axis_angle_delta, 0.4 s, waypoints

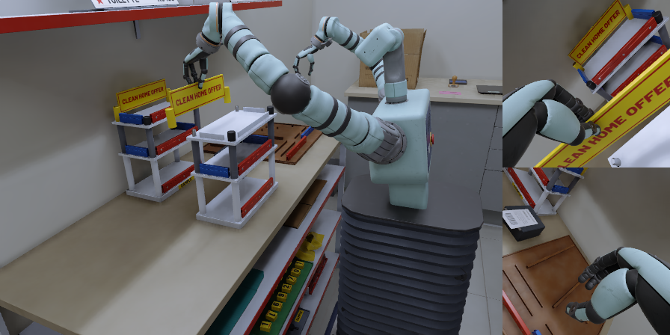R 456 -308 1219, 0 0 -100, 97 26 0, 29, tips 12 18 104, 18 60 106, 3 60 105. L 563 327 1294, 2 0 -100, -100 -1 -2, 0, tips 13 -33 104, 18 -43 106, 4 -45 105. Base. Camera -54 1233 1507, 41 -82 -40, -90 -43 -5

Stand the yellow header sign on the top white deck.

right position: 0.0 -0.1 0.0; gripper: 3.0; thumb: 0.0 -0.1 0.0; index: 0.0 0.0 0.0; middle: 0.0 0.0 0.0
left position: -0.3 -7.6 -1.1; rotation: 0.02 -0.61 0.79 6.0; gripper: 0.0; thumb: 0.9 -4.2 -3.1; index: -0.4 3.3 -2.2; middle: 0.1 1.4 -0.8
base: 0.0 0.0 0.0
